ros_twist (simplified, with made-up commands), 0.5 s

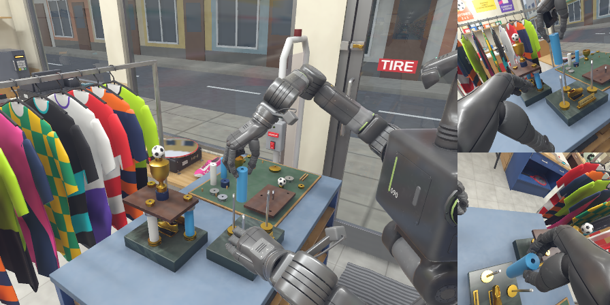R 503 -44 1228, 0 -1 -100, 97 23 0, 20, tips 15 29 124, 24 65 126, 6 63 124, -10 43 56, -22 42 51. L 475 175 1138, -10 -56 -82, -64 67 -38, 96, tips 15 12 123, 21 -106 124, 4 -106 125, -13 -107 122, -28 -104 102. Base. Camera 563 691 1606, -3 -91 -40, -100 3 0

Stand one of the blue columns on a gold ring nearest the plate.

right_twist: {linear: {x: -0.006, y: 0.016, z: -0.045}, angular: {x: 0.00, y: 0.00, z: 0.03}}
right_gripper: {position: 0.005}
right_thumb: {thumb_x: -0.002, thumb_y: -0.012, thumb_z: 0.003}
right_index: {index_x: 0.001, index_y: 0.007, index_z: 0.001}
right_middle: {middle_x: 0.000, middle_y: 0.005, middle_z: 0.002}
right_ring: {ring_x: 0.000, ring_y: 0.000, ring_z: 0.000}
right_little: {little_x: 0.000, little_y: 0.000, little_z: 0.000}
left_twist: {linear: {x: 0.001, y: -0.001, z: 0.000}, angular: {x: 0.00, y: 0.00, z: 0.00}}
left_gripper: {position: 0.096}
left_thumb: {thumb_x: 0.000, thumb_y: 0.000, thumb_z: 0.000}
left_index: {index_x: 0.000, index_y: 0.000, index_z: 0.000}
left_middle: {middle_x: 0.000, middle_y: 0.000, middle_z: 0.000}
left_ring: {ring_x: 0.000, ring_y: 0.000, ring_z: 0.000}
left_little: {little_x: 0.000, little_y: 0.000, little_z: 0.000}
cmd_vel: {linear: {x: 0.000, y: 0.000}, angular: {z: 0.000}}
